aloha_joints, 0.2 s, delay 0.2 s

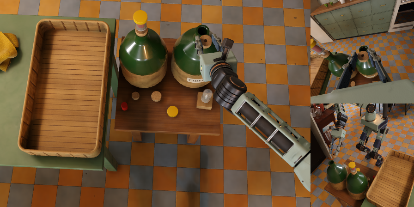R joints 35 57 83 97 77 -40 59, 726 219 385, 76 32 -57, 39 -92 1, 40. Torso joints 270. Camera 169 233 1432, 28 8 -96, 27 -96 0
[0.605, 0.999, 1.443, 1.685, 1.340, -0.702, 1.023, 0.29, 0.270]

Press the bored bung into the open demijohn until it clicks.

[0.481, 1.056, 1.387, 1.492, 1.391, -0.694, 0.902, 0.21, 0.270]
